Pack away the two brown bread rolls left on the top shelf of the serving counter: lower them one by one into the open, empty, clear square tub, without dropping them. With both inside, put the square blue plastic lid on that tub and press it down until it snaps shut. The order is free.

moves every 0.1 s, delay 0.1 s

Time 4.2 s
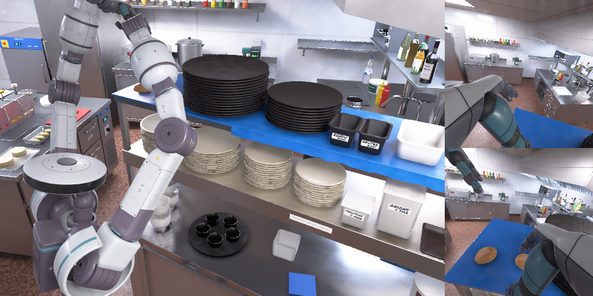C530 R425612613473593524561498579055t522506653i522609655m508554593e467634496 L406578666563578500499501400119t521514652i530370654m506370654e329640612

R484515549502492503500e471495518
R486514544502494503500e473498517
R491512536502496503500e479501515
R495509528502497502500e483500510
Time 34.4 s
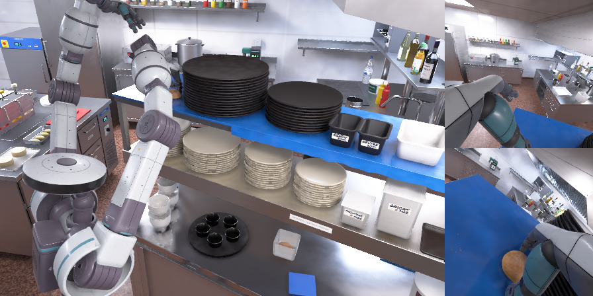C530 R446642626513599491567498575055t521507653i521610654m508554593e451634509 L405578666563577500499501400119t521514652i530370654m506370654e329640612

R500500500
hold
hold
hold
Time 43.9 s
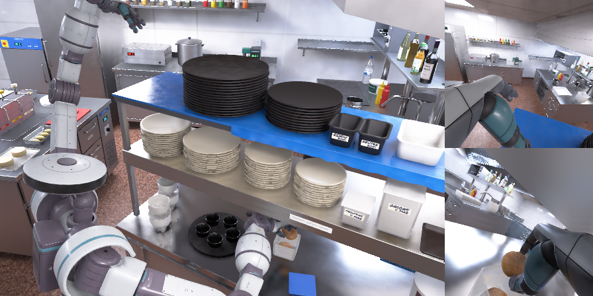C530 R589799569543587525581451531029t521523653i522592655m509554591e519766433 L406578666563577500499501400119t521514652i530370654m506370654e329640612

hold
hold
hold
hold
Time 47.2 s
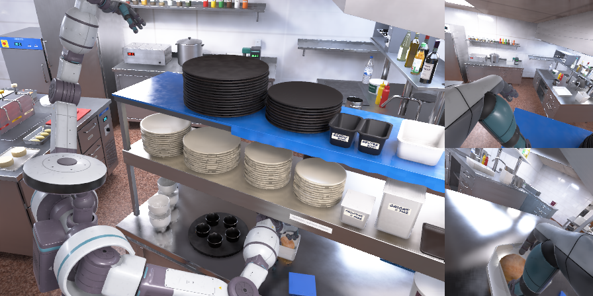C530 R589815571513599511592484536042t521515653i522601655m509554593e520764444 L406578666563577500499501400119t521514652i530370654m506370654e329641612

R499474501508499485500e500501482
R499472500508499484500t500499500i500501500e499502482
R500474494508498484500t500495500i500505500e498505477
R502473487508495483500t500499500i500501500e498502469
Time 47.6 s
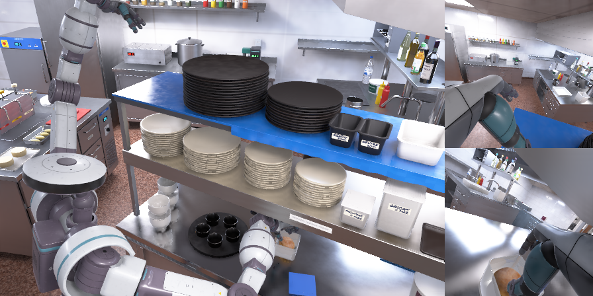C530 R589805571531593521586463534043t521514653i522601655m509554593e519764438 L406578666563577500499501400119t521514652i530370654m506370654e329641612

R503478476505490485500t500497500i500503500
R503485468502486486500t500494500i500506500
R503492467500485487500t500491500i500509500
R501498472500484488500t500489500i500510500
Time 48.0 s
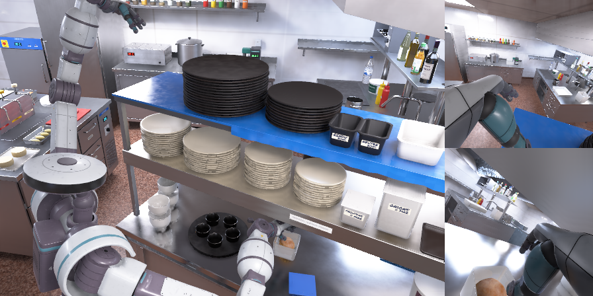C530 R591795564547582532572443541050t521510654i522606655m509554593e518764422 L406578666563577500499501400119t521514652i530370654m506370654e329641612

R500501478499484488500t500489500i500510500
R501503481499484488500t500489500i500511500
R500503483498485487500t500490499i500510499
R500504483498485487500t500491498i500509498
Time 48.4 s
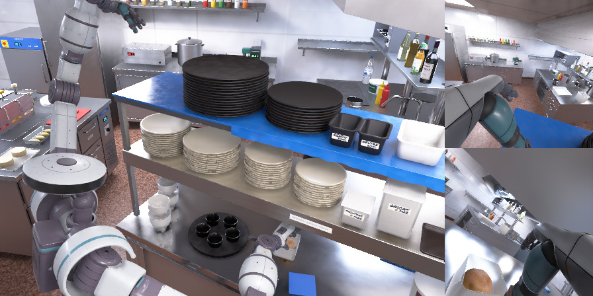C530 R591794554553574542550433555072t521495654i521621655m509554593e515763407 L406578666563577500499501400119t521514652i530370654m506370654e329641612

R499504483498485487500
R500504483497485487500
R501504482496485487500
R502504482495485488500
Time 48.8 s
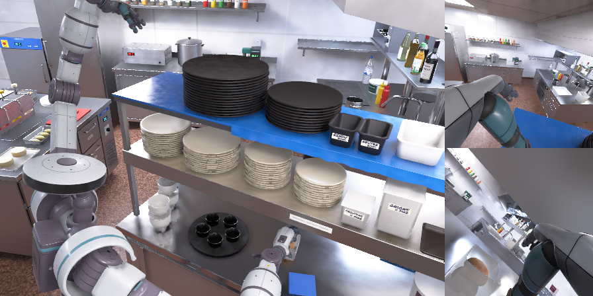C530 R590795548557566550524429566084t521487652i521629653m509554593e511765398 L406578666563577500499501400119t521514652i530370654m506370654e329641612

R502505480495485489500
R502503478494485489500
R502504476493484490500
R503502477493484491500
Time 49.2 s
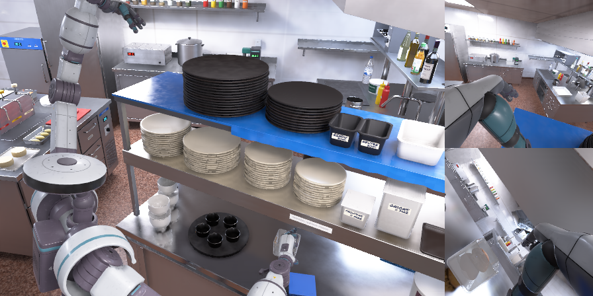C530 R591797540556560557498433574085t521486652i521630653m509554593e507769391 L406578666563577500499501400119t521514652i530370654m506370654e329641612

R504504478493483492500e497501495
R505504479492483493500e501498499
R505504481492483493500e504494502
R506503483492484493500e507491505
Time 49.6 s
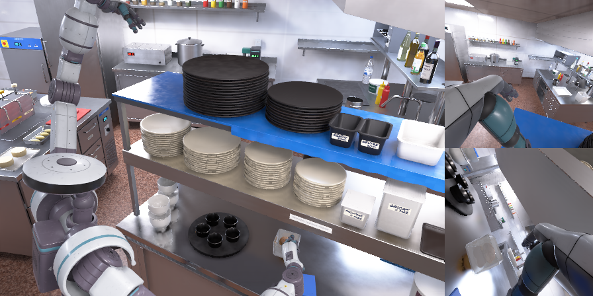C530 R591798531550560563472443577085t521486652i521630653m509554593e505769389 L406578666563577500499501400119t521514652i530370654m506370654e329641612

R505503485492484493500
R505504486492483493500
R506503488492483492500
R507504489493483492500
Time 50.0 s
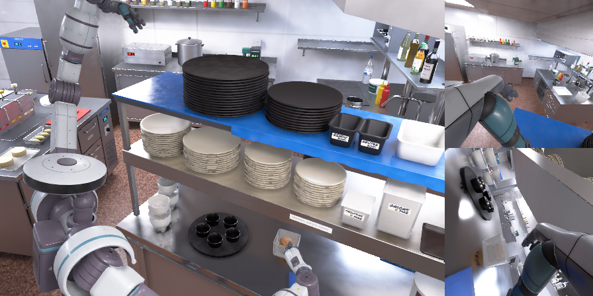C530 R592800525541562567449455573085t521486652i521630653m509554593e508766391 L406578666563577500499501400119t521514652i530370654m506370654e329641612

R506504490493483493500
R506505490493483493500
R506504490494483492500
R506504490495483492500
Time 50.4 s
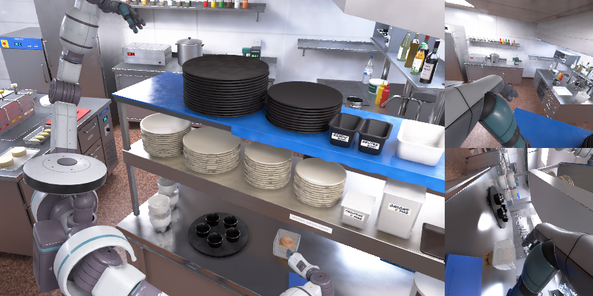C530 R594802520532564569428469562085t521486652i521630653m509554593e512764398 L406578666563577500499501400119t521514652i530370654m506370654e329641612

R506504491495483492500
R507504492495482492500
R507504493495483492500
R506504494496484492500
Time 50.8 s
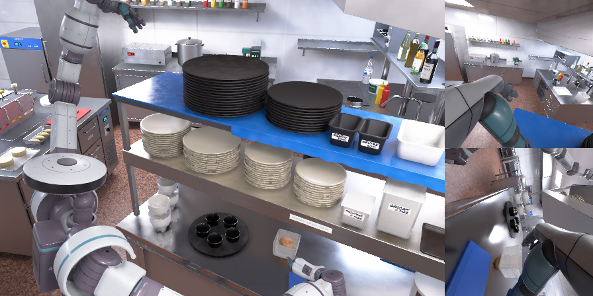C530 R596804515522566572412482544085t521486652i521630653m509554593e517761408 L406578666563577500499501400119t521514652i530370654m506370654e329641612

R505504495497487493500
R504502496498489494500
R503501498498492496500
R502501498499494497500
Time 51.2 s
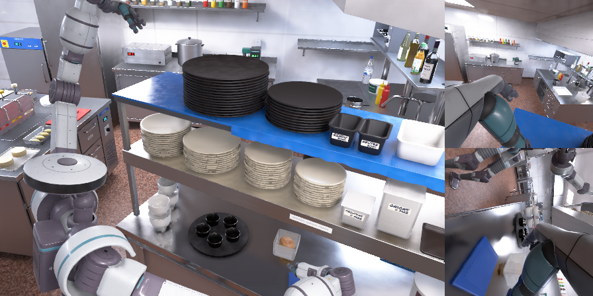C530 R597806513514566573404492526085t521486652i521630653m509554593e520758418 L406578666563577500499501400119t521514652i530370654m506370654e329641612

hold
hold
hold
hold
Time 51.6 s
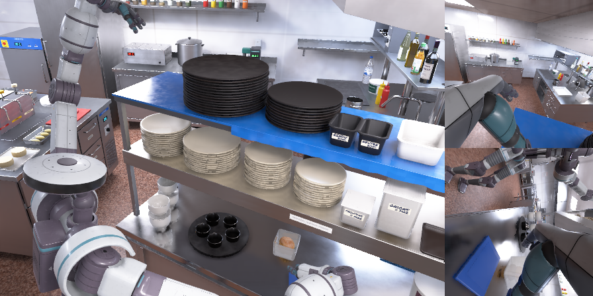C530 R598806512512566574402495521085t521486652i521630653m509554593e521757421 L406578666563577500499501400119t521514652i530370654m506370654e329641612

hold
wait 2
Rt500495498i501506497m500502507
Rt500486494i504514493m498520531
Rt499477486i506525483m497562546
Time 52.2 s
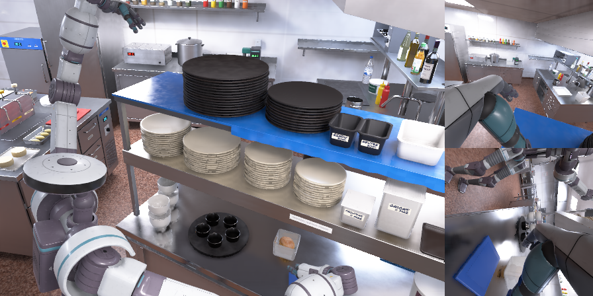C530 R598806512512567574402495521089t521484651i522631652m508555598e521757421 L406578666563577500499501400119t521514652i530370654m506370654e329641612

Rt499477483i507526480m498592530
Rt498485487i505517484m500581505
Rt499492491i502508491m500545491
Rt500497496m500517493
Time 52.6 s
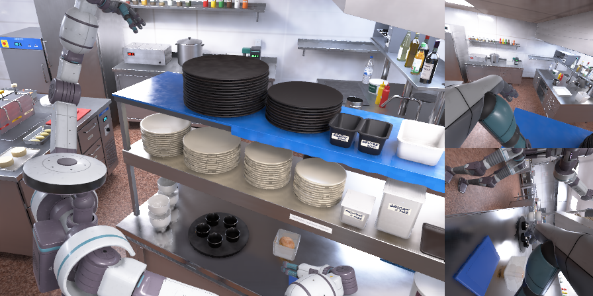C530 R598806512512567574402495521119t520458633i530658633m506651636e521757421 L406578666563577500499501400119t521514652i530370654m506370654e329641612

Rt501498498
R500502501t501502501i500498503m500499502
R500510503t501506504i500494506m500494506
R500518504t501509509i500491509m500491509
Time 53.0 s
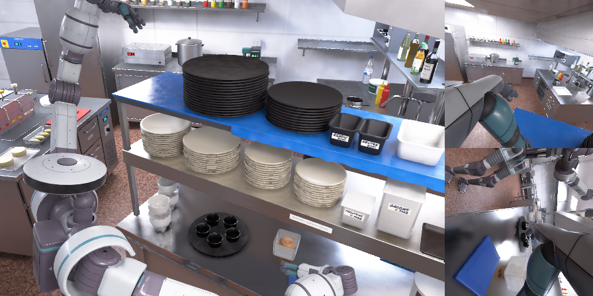C530 R598806513512567574402495521119t521457631i529658632m506658634e521757421 L406578666563577500499501400119t521514652i530370654m506370654e329641612

R500523506499500500500t500511509i500489509m500489509
R501522507499501499500t500511509i500489509m500489509
R500521509t500510506i500489508m500489508
R500519506i501489508m500489508
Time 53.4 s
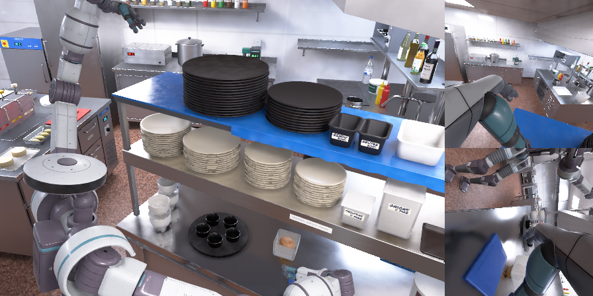C530 R598815515513567573402495522119t521470643i529645644m506645645e520760425 L406578666563578500499501400119t521514652i530370654m506370654e330641612

R500518505t500504502i501494504m500495504
R500519502t500502501i500494503m500495503
R500519501t500503502i500496502
R500518501t500506503m500497501
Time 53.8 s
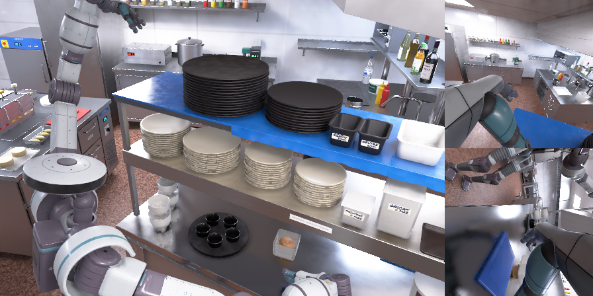C530 R598823517513567573402496522119t521476646i530636650m506636652e520763429 L406578666563577500499501400119t521514652i530370654m506370654e329641612

R500515501t500499499
R500512500t500500499i500498500m500498500
Rt500502501i500499500m500499500
Rt500501500i500499500
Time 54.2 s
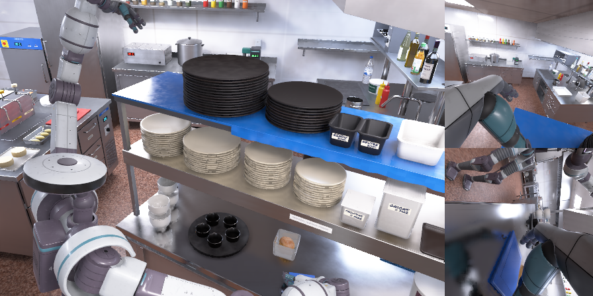C530 R598829517513567573402496522119t521478647i530633651m506634652e519765433 L406578666563577500499501400119t521514652i530370654m506370654e330641612

R500500500
Rt500499499
hold
hold
R500501499
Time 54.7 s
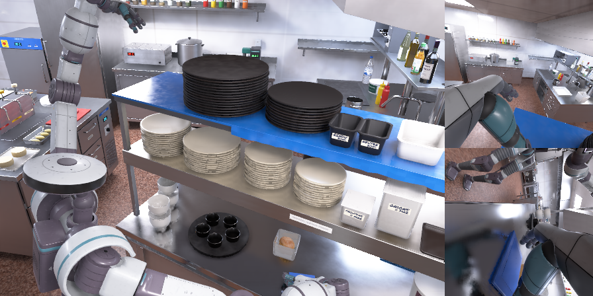C530 R598829517513567573402496522119t521479647i530632651m506634652e519765433 L406578666563577500499501400119t521514652i530370654m506370654e329641612

R500502499
R499502499500500501500
R499502500
R500502500
R501502500
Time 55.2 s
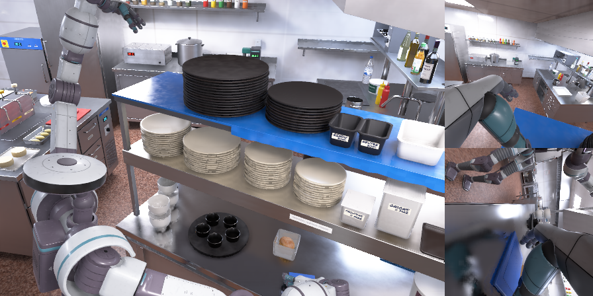C530 R598829517513567573403495522119t521479647i530632651m506634652e519765434 L406578666563577500499501400119t521514652i530370654m506370654e329641612

R500502500
R500502500
R500500500
hold
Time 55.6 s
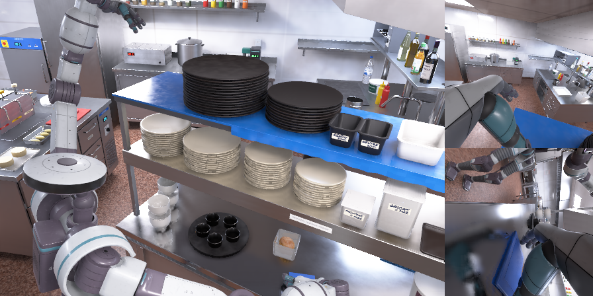C530 R598830517513567573403495522119t520479647i530632651m506634652e519765434 L406578666563577500499501400119t521514652i530370654m506370654e329641612

hold
hold
hold
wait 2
Rt501501501i500500501
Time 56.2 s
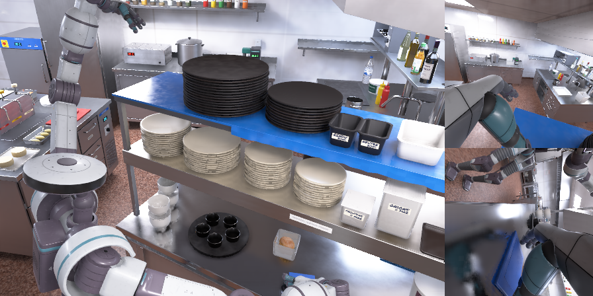C530 R598830517513567573403495522119t521479647i530632651m506634652e519765434 L406578666563577500499501400119t521514652i530370654m506370654e329641612

R500501500t501499501i500502500m500500501
Rt501502502i500498501m500497502
Rt501506504i500494502m500493502
Rt501509505i500491503m500490502
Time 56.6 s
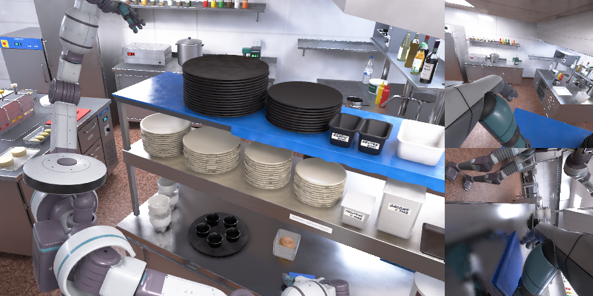C530 R598830517513567573403495522119t521479648i530632652m506632654e519765434 L406578666563577500499501400119t521514652i530370654m506370654e329641612

Rt501512504i500490502m500489500
Rt501512503m500495500
Rt501510502i501493501m500496500
Rt502499500i501496501m500500501
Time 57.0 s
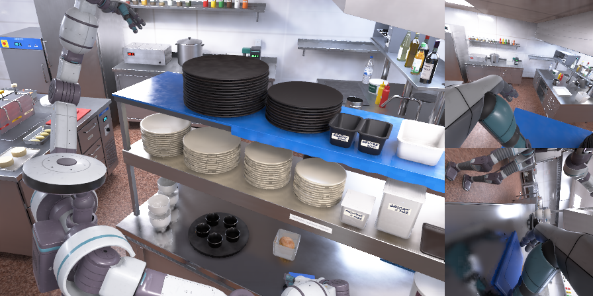C530 R598830517513567573403495522114t519489652i529625654m506621654e519765434 L405578666563577500499501400119t521514652i530370654m506370654e329641612

hold
Rm500501500
Rt502506502i501492501m500495499
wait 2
R501501500
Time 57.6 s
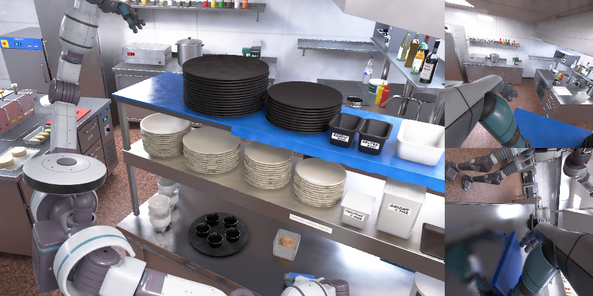C530 R598830517513567573403495522113t520487652i529624654m506617654e519765435 L405578666563577500499501400119t521514652i530370654m506370654e329641612

R500500500
R500498500
R500496500500501500500
R500491501
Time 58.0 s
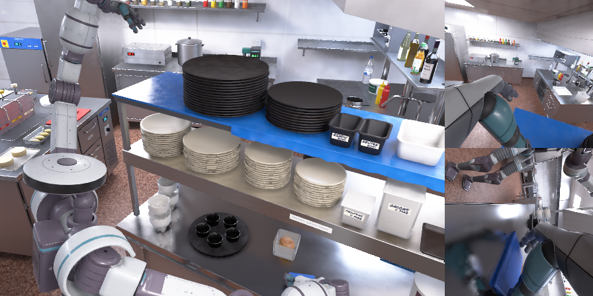C530 R598829517513567573403495522112t520487652i530623654m506616654e519765434 L406578666563577500499501400119t521514652i530370654m506370654e330641612

R499486501500501500500
R499481502500501500500
R499478502500502500500
R498474506501502500500
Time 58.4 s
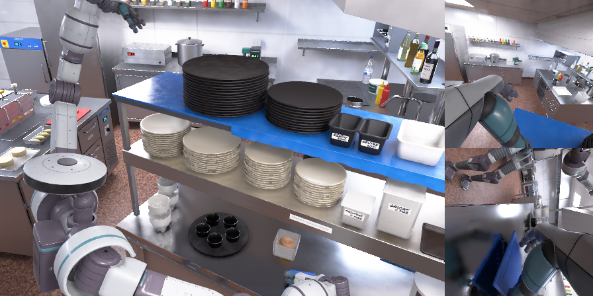C530 R598824517514567572403495524112t521487652i530623654m506616654e519764429 L406578666563577500499501400119t521514652i530370654m506370654e329641612

R498472509501503500500
R497471514500503500500
R495473519500504500500
R494478524500504500500
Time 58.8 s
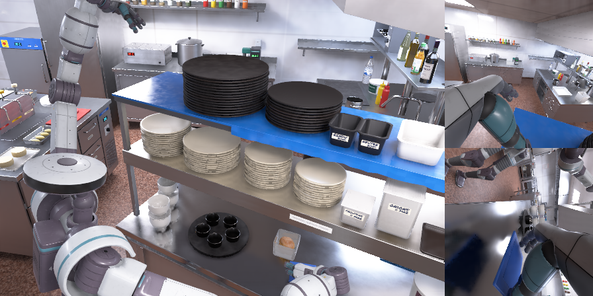C530 R597813521517567572404495528112t521487652i530623654m506616654e520761423 L406578666563577500499501400119t521514652i530370654m506370654e329641612

R492485529501504500500
R492491533501503500500
R492496534501503500500
R493499534500503500500
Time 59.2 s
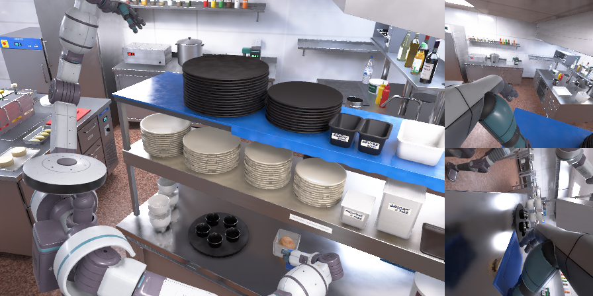C530 R594806532521567571406495533112t521487652i530623654m506616654e520760424 L406578666563577500499501400119t521514652i530370654m506370654e329641612

R493500534500503500500
R491499535500503500500
R491500534501504500500
R492501533501504500500
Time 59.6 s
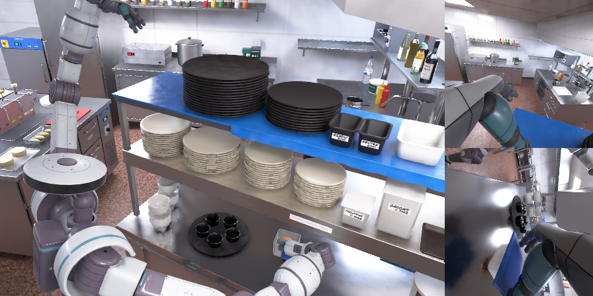C530 R592806546524568570407495537112t521487652i530623654m506616654e520761430 L406578666563577500499501400119t521514652i530370654m506370654e330641612

R492502532500503500500
R493500530500503500500
R493500528500503500500
R495501522
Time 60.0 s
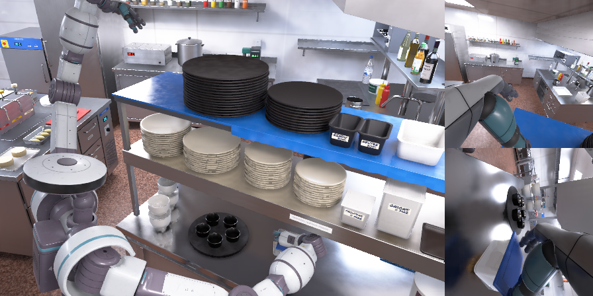C530 R588806559527567569409495541112t521487652i530623654m506616654e520762437 L406578666563577500499501400119t521514652i530370654m506370654e330641612

R495500519500502499500
R497500513
R497500510501501500500
R499500505
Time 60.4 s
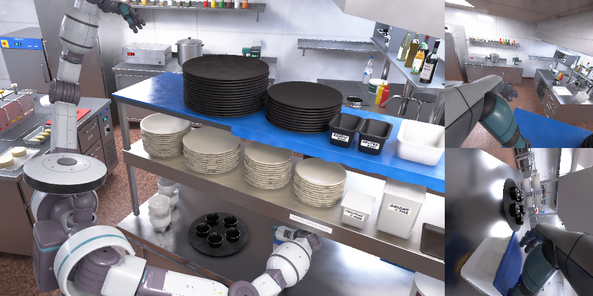C530 R587806567530568567410496544112t521487652i530623654m506616654e520763441 L406578666563577500499501400119t521514652i530370654m506370654e330641612

hold
hold
hold
hold
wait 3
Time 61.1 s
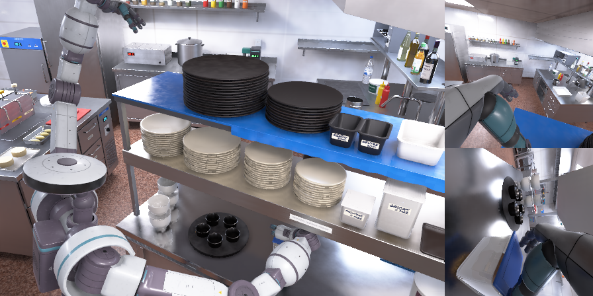C530 R586806569530567568410495544112t521487652i530623654m506616654e520763442 L406578666563577500499501400119t521514652i530370654m506370654e329641612

R501500499
R502500499500501500500
R503501499
R501502499
R500503500
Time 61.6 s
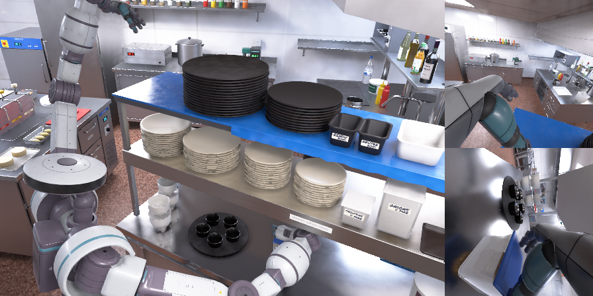C530 R587807568530567568411495545112t521487652i530623654m506616654e520763442 L406578666563577500499501400119t521514652i530370654m506370654e329641612

R500503500
hold
R500502500
R500502500
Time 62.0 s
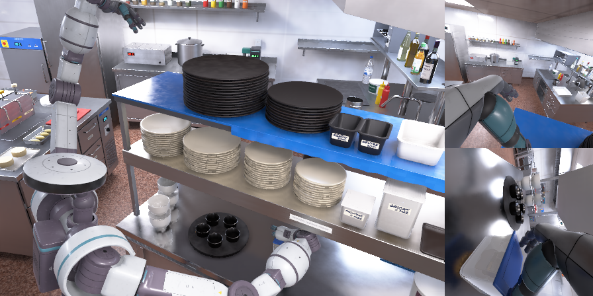C530 R587808568530567568411495545112t521487652i530623654m506616654e520764442 L406578666563577500499501400119t521514652i530370654m506370654e330641612

hold
R500502499
R500503500
R500500500
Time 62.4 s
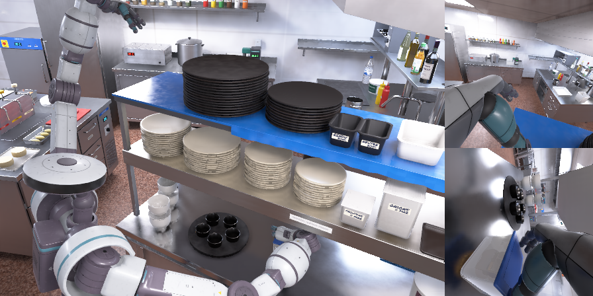C530 R587808568531567568411495545112t520487652i530623654m506616654e520764442 L406578666563577500499501400119t521514652i530370654m506370654e329641612

hold
hold
hold
hold
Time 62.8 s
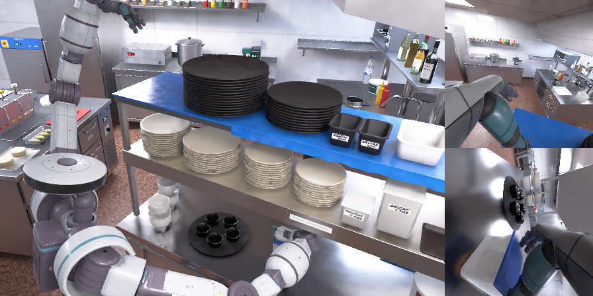C530 R587808568531567568411495545112t520487652i530623654m506616654e520764442 L406578666563577500499501400119t521514652i530370654m506370654e330641612

hold
Rt502505501i499494501
Rt501502501i500497501
Rt499500500i501500500
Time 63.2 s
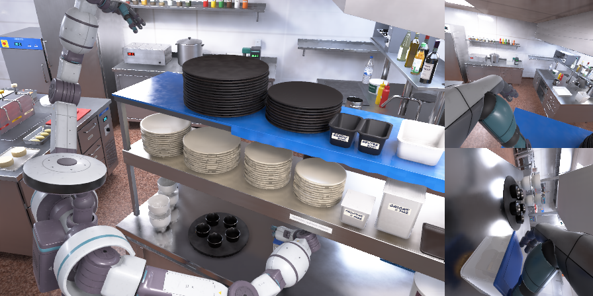C530 R587808568531567568411495545112t521487652i530623654m506616654e520764442 L406578666563577500499501400119t521514652i530370654m506370654e330641612

Rt499500500i500501500m500501500
Rt500499500i500501500
Ri500501500m500502500
Rt501499500i500502500m500503500
